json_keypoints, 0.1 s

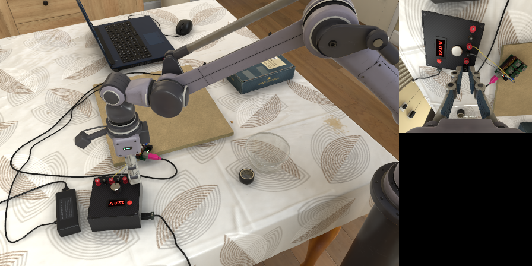R 577 109 80, -1 0 -100, 57 -82 0, 14. Camera 242 555 715, 26 -68 -69, -93 -36 -1
{"arm": {"points": [577.8, 109.3, 200.2, 567.3, 123.4, 80.2, 586.8, 95.1, 80.1]}}

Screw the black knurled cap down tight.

{"arm": {"points": [580.7, 107.7, 200.1, 564.7, 114.9, 80.2, 595.5, 99.6, 80.1]}}
